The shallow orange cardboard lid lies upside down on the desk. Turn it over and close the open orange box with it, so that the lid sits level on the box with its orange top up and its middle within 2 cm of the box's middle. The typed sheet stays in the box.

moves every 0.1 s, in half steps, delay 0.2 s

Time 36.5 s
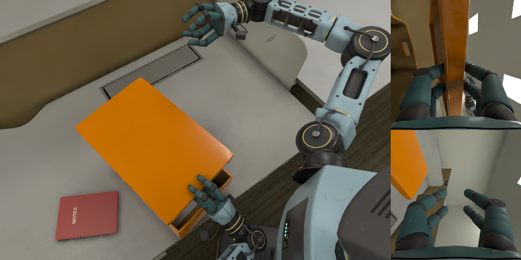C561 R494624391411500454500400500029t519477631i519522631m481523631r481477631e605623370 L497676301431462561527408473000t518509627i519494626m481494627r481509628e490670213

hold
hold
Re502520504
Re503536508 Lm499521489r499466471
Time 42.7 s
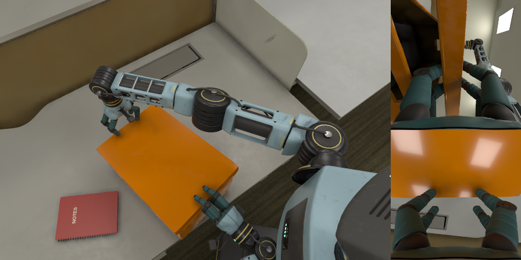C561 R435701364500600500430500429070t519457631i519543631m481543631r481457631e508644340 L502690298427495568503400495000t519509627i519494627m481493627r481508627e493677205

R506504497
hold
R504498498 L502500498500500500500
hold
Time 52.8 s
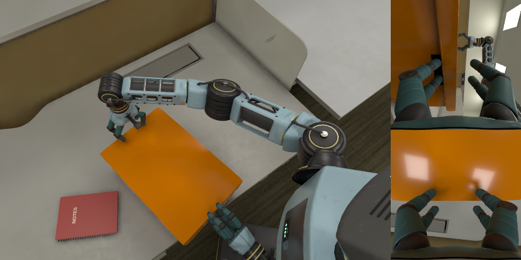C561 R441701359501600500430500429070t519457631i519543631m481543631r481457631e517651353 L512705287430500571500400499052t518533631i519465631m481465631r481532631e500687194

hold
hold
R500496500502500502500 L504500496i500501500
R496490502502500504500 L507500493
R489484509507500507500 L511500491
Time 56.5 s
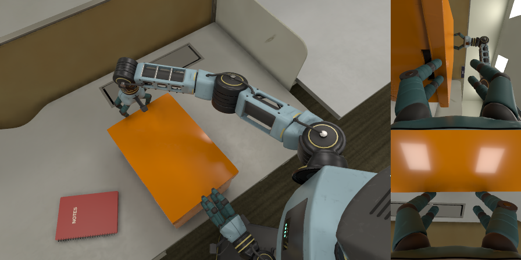C561 R442705386489599513420500440070t518457631i519543631m481543631r481457631e522651360 L508700298440501580499400500050t518533631i519467631m481467631r481532631e496682194

R510498515502504500500 L493498511
L497498506
hold
R504498498i500499500
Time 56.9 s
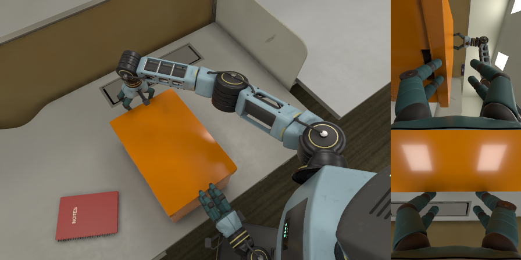C561 R443705391490599514418500442070t519457631i519543631m481543631r481457631e522651360 L506700301443500582499400500050t518533631i519467631m481467631r481532631e495681195

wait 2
R502498500t500494499i500505499m500505500r500495500 L500498500t500510500i500491501m500488500r500511500
R500494502t500493499i500506499 L504498496i500489500m500486499
R498476504t500493499i500506499 L512498484i500488500e495494495
R501452506t500496500i500505500 L521500469m500497500
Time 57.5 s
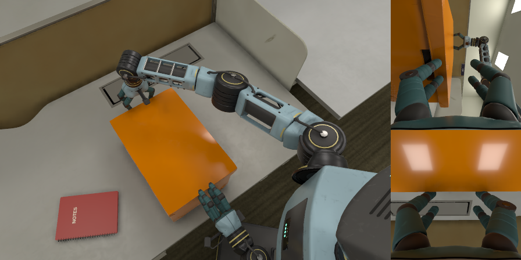C561 R443705392490598514418500443071t519456631i519544631m481543631r481456631e522651360 L506700301443500582499400500054t518535631i519465631m481465631r481535631e495681195

R521424506t500500501i500501500 L533500452i500498500r500501500
R545408505t500502501i500499500m500501500 L539500441i500501500
R573402507 L545500438i500502500m500502500
R592406509 L544500443m500501500
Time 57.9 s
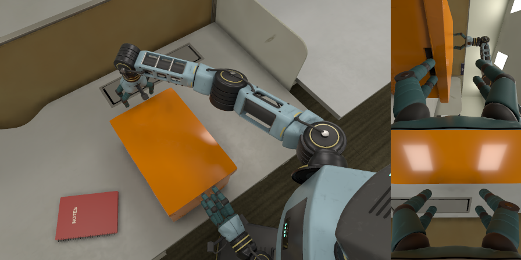C561 R444696394490598514418500442083t519450631i519550631m481547631r481452631e525647363 L510700295444500583499400500072t518543631i519455631m481456631r481543631e496681191

R600412508 L533500456
R595418507 L521500469
R575436505 L510500483
R551456504
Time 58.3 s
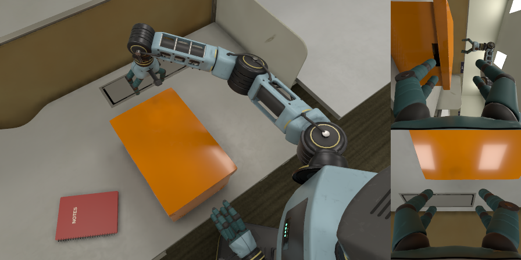C561 R460679395489598515418500442081t519451631i519548631m481548631r481452631e540644374 L517700286444500583500400500070t518543631i519456631m481457631r481543631e497683186

R526478501
R512490499
hold
hold
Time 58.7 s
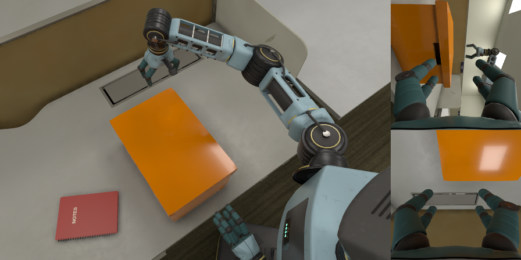C561 R468672396489598515418500442081t519451631i519548631m481548631r481452631e545643376 L517700285443500582500400499070t518543631i519457631m481457631r481543631e497683185

hold
hold
hold
hold
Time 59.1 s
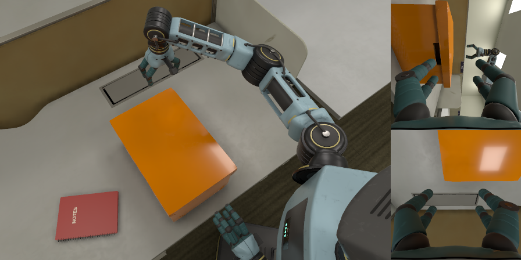C561 R468672396490598514418500442081t519451631i519548631m481548631r481452631e545643376 L517700285443500582500400499070t518543631i519457631m481457631r481543631e497683185

hold
hold
hold
hold
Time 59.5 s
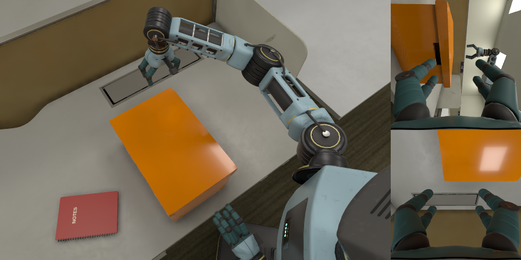C561 R468672396490598514418500443081t519451631i519548631m481548631r481452631e545643376 L517700285443500582500400499070t518543631i519457631m481457631r481543631e497683185

done
